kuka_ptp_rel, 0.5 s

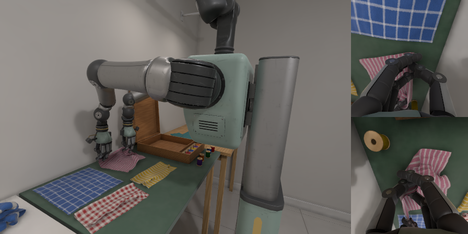R joints 100 14 -127 73 -59 19 -32, 624 -140 54, 0 0 -100, -100 -4 0, 0, tips 0 6 140, 23 -16 138, 0 17 152, -23 -13 140. L joints 97 -1 -127 58 -61 25 -25, 633 34 56, -1 0 -100, 100 2 -1, 0, tips 0 7 139, 23 16 138, 0 -5 148, -23 15 138. Torso joints 734. Base. Camera -90 622 437, 45 -88 -16, -88 -47 5

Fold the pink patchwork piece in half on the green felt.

R: PTP_REL {A1 -2.06, A2 -0.44, A3 0.99, A4 -2.65, A5 -0.59, A6 -0.66, A7 -1.77}
R: GRIP(0.1)
L: PTP_REL {A1 -2.67, A2 -1.39, A3 -0.01, A4 -4.26, A5 -0.24, A6 -0.24, A7 -2.10}
SET_torso({t1 1.3})
